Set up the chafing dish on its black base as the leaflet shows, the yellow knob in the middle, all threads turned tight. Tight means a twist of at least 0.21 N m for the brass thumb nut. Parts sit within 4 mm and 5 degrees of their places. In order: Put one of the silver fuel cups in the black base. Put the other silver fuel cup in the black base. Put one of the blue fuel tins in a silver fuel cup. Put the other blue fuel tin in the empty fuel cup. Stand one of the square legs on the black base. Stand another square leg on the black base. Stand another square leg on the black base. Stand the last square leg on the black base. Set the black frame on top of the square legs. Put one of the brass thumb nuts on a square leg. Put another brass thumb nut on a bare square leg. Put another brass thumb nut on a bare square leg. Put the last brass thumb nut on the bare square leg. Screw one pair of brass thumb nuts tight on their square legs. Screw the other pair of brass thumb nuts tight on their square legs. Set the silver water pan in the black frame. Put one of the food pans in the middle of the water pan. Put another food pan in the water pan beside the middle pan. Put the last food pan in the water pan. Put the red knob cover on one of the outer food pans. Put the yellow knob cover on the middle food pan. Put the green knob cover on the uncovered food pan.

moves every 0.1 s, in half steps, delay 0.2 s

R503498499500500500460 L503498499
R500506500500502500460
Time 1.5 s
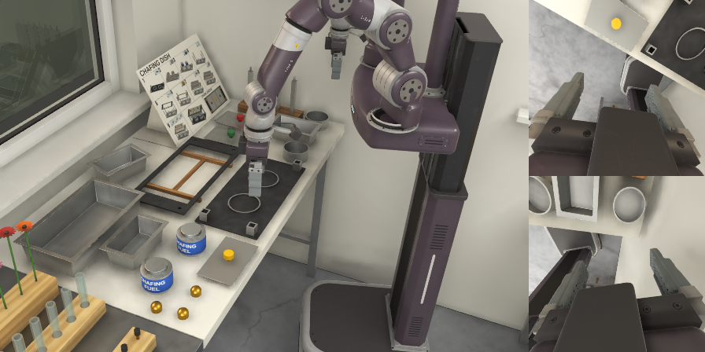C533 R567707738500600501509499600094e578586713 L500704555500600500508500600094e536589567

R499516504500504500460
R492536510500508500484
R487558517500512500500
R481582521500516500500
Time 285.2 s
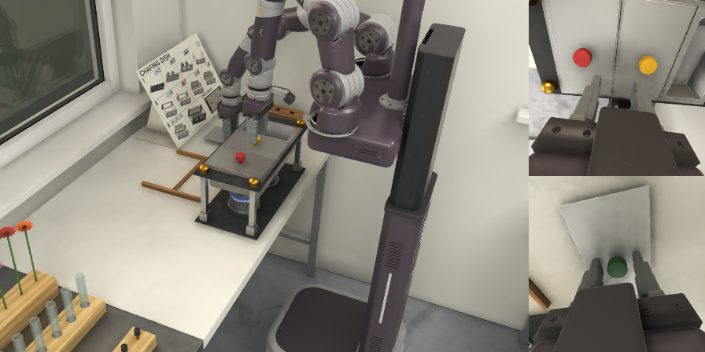C533 R476763718500600500540500592046e515651699 L500709614500600501547499588046e513584602

hold
hold
hold
hold
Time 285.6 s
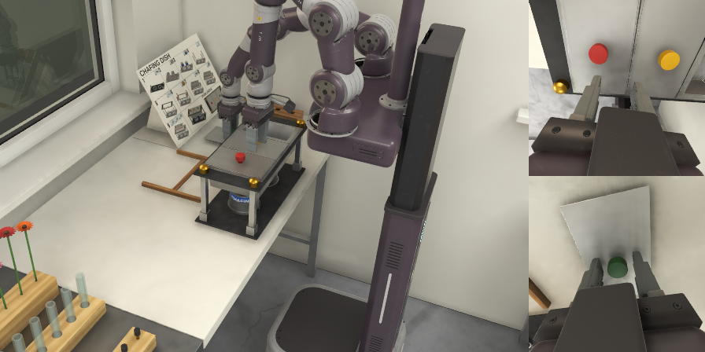C533 R476763718500600500540500592046e515651699 L500710610500600500548500588046e513585601

hold
R501498496
hold
hold
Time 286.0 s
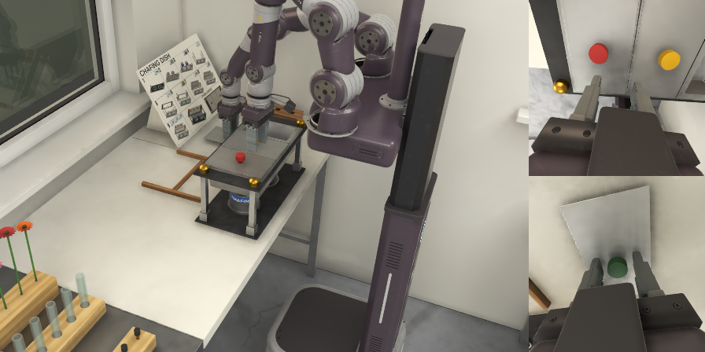C533 R476763718500600500540500592046e515651699 L500711610500600500548500588046e512585601

hold
R501498498502500501476
L501498498
hold
hold
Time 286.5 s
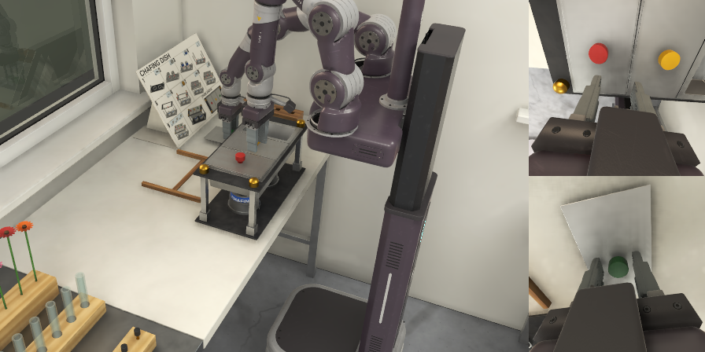C533 R476763717500600500540500592027e514651698 L500711610500600500548500588046e512585601

R502492501
R502480501500500500494
R503458499
R505432498
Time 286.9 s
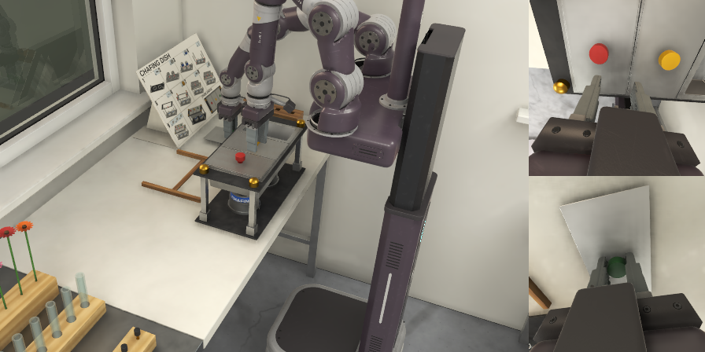C533 R476763718500600500540500592027e514650698 L500710610500600500548500588046e512585601

R515406495
R529386492
R544376487
R558378483
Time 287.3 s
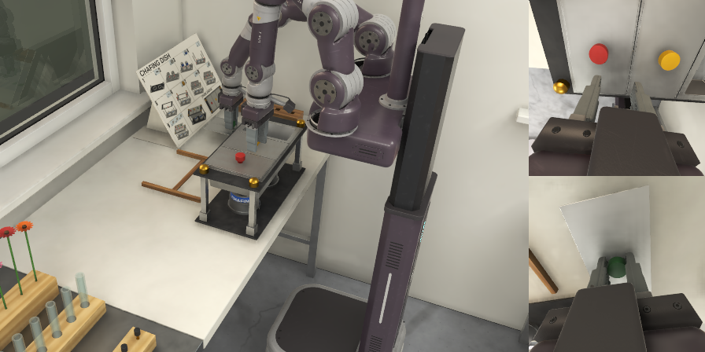C533 R478748717499600501540500592027e517631697 L500710610500600500548500588046e512585601

R571386476
R583394467
R588402454
R591414441
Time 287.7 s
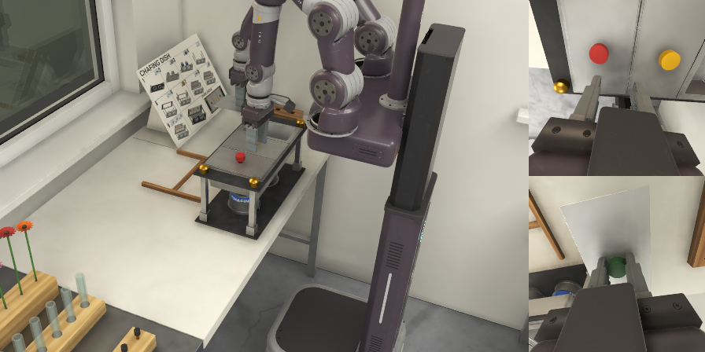C533 R490724713499600501540500592027e528606693 L500710610500600500548500588046e512585601

R587426424
R579440406
R560456388
R539474376
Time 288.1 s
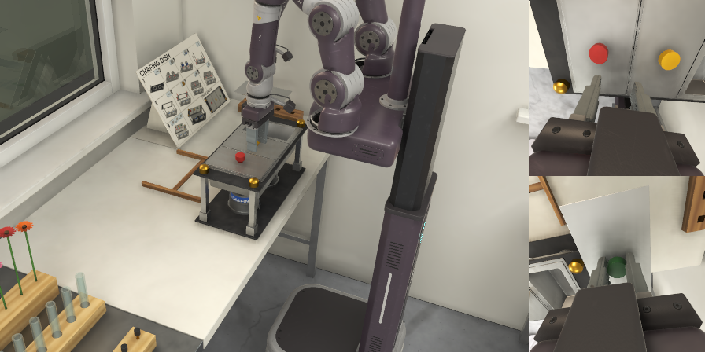C533 R507707700499600501540499591027e542589682 L500710610500600500548500588046e512585601

R516492369
R497510368
R487528384
R482542406
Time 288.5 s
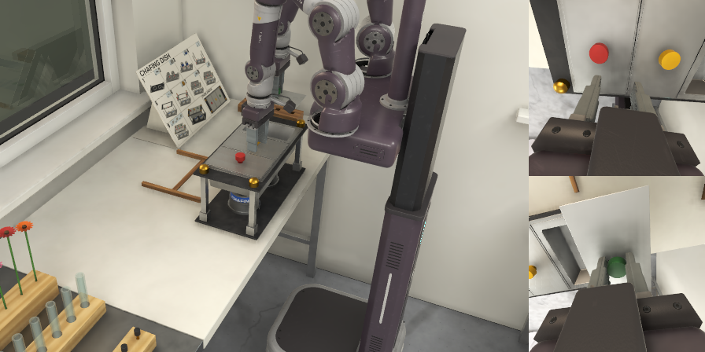C533 R513703678500600501540499591027e546584671 L500710610500600500548500588046e512585601

R486542437
R493534467
R498522489
R501510496
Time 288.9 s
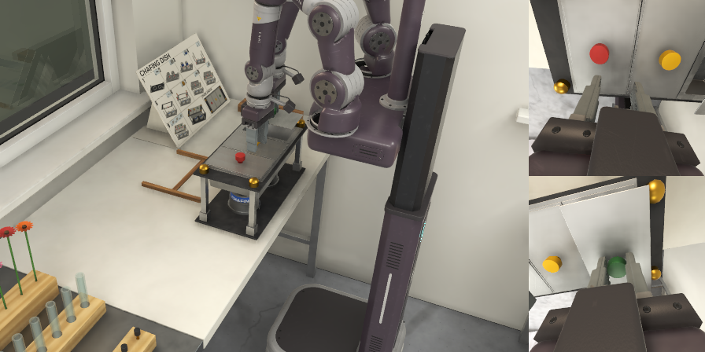C533 R509710658500600501540499592027e538590660 L500710610500600500548500588046e512585601

R503502499
hold
hold
R500506500
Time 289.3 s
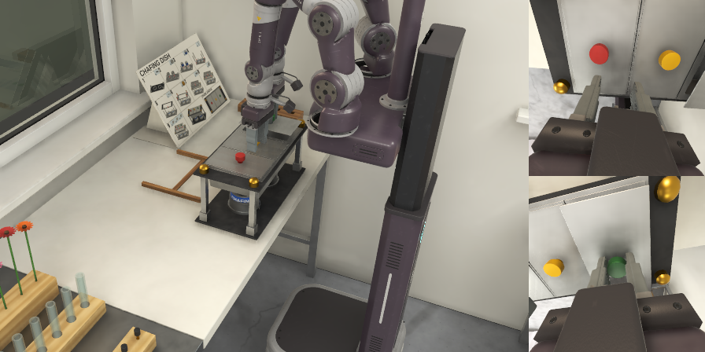C533 R509714657500600500540500592027e536592659 L500710610500600500548500588046e512585601

R500514500
R500520500
R500520500
R500518500
R503512499
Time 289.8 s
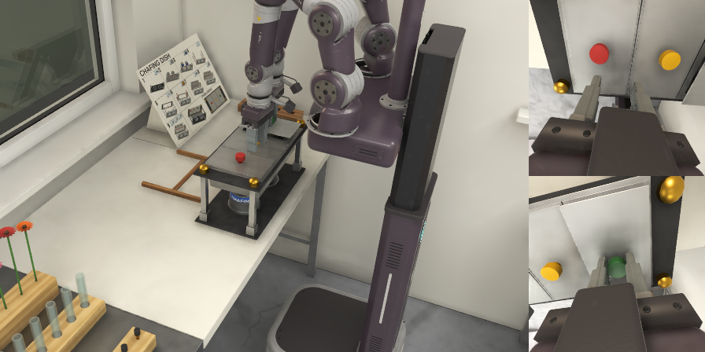C533 R509717657500600500540500592027e534594659 L500710610500600500548500588046e512585601

R503506499
R503500499500498500519
R502498501
hold
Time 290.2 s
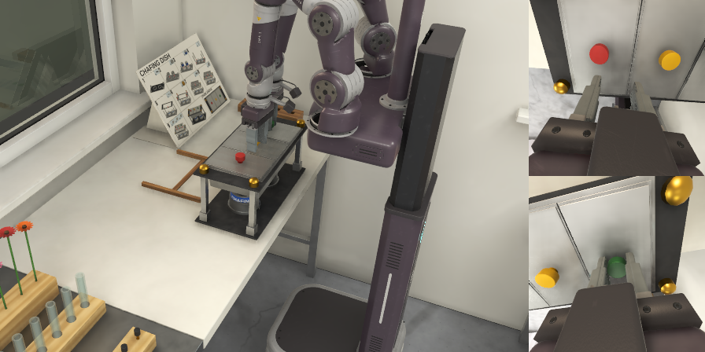C533 R508720657500600500540500592027e532597659 L500710610500600500548500588046e512585601

hold
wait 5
R504500501
hold
hold
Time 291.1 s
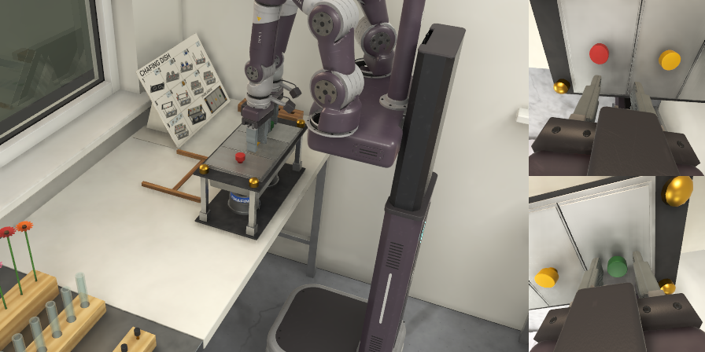C533 R508720657500600500539500592046e532597659 L500710610500600500548500588046e512585601

R503498499
R503496499 L501498498500502500540
R503484499 L495496490500502500540
R502468501 L488490476500500500540
R506438502 L478480451
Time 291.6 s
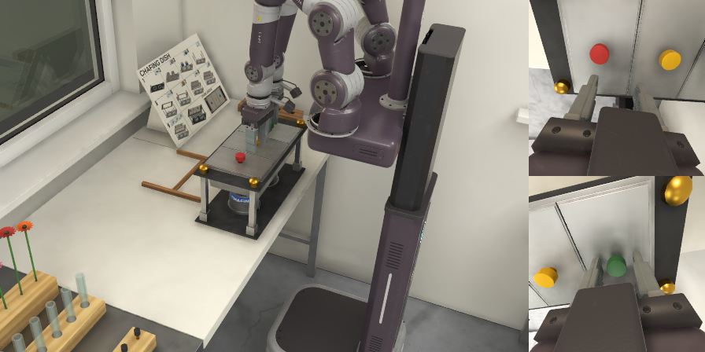C533 R509719657500600500539500592046e532597659 L500710610500600500549500587070e512585601

R512412509500500500540 L468472428
R527394525500500500540 L464462403
R543394544500500500527 L469456385
R557412558 L482454378
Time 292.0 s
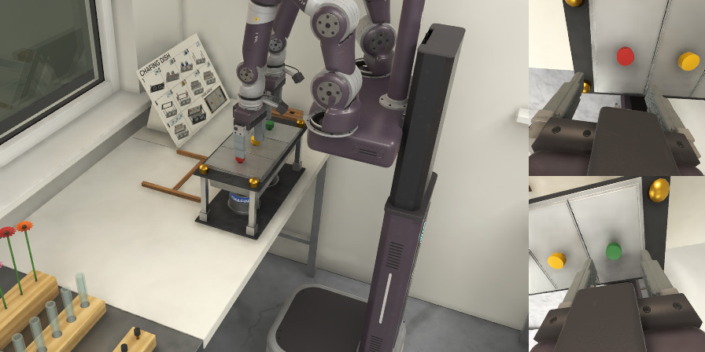C533 R510705658500600500539500592082e540588660 L494706599501600501549499587094e512582593

R560436561 L498454375
R548462548 L515452377
R531478531 L530454381
R517490517 L539460393
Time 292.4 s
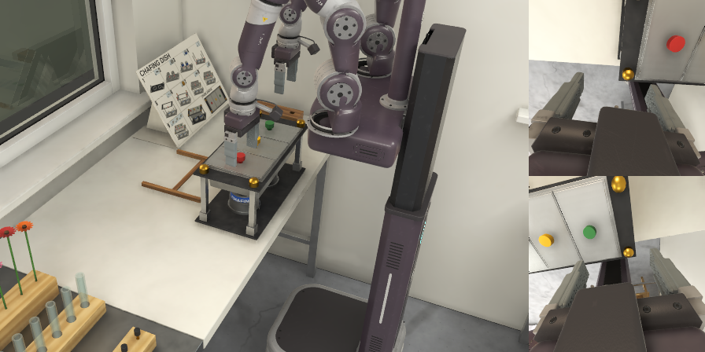C533 R522688670499600499539501592094e563575666 L491696571500600502549498587094e520575574

Re489488502 L541468411e533490487
L534478438
L523486462
L513492483
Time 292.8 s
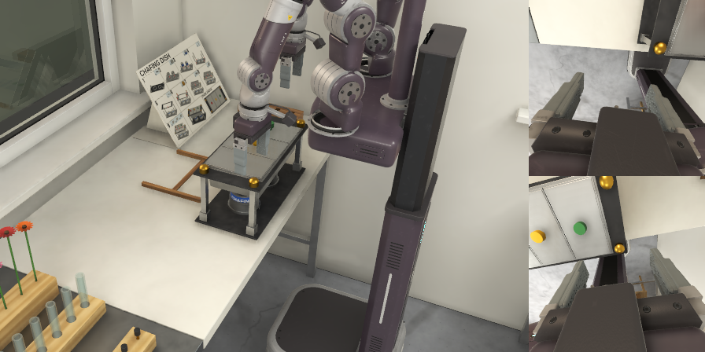C533 R524687672500600500539500592094e563573667 L498689553499600502548499587094e529571569

hold
L503498499
hold
R500500500
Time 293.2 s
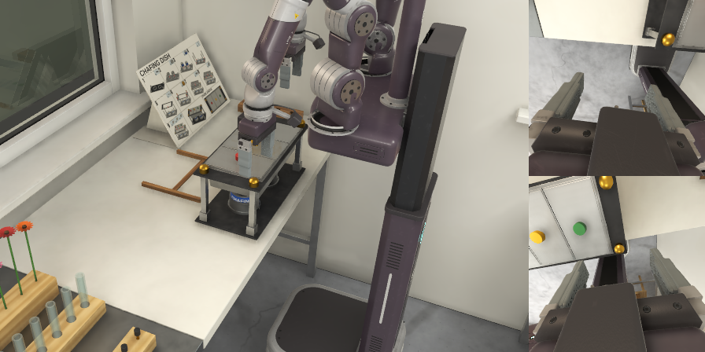C533 R524687672500600500539500592094e563573667 L499688551500600501548499587094e531571568

hold
R499500502 L501500503
R499500502
hold
hold
